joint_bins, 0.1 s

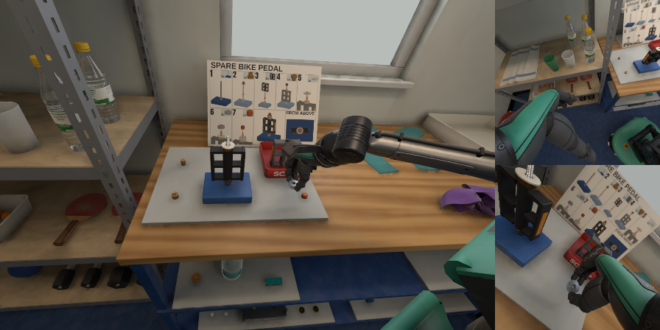R joints 93 99 -90 135 56 -63 60, 422 -360 915, 0 1 -100, 96 -27 -1, 20, tips 15 28 124, 24 64 126, 6 61 125, -9 41 58, -21 40 52. L joints 94 71 -35 95 103 -115 32, 401 346 1209, -31 -29 -91, -95 13 29, 96, tips 15 12 123, 21 -106 124, 4 -106 125, -13 -107 122, -28 -104 102. Torso joints 222. Base. Head -28 32. Camera 145 -42 1283, 66 -40 -63, -47 -88 7

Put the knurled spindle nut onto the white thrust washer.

150 128 117 122 152 131 88 13 128 128 128 128 128 128 128 128 128 127 129 127 128 128 128 124 128 131 129 127 128 128 255 128 128 128 128 128 128 128 128 128 128 128 128 128 128 128 129 128 128 128 128 128
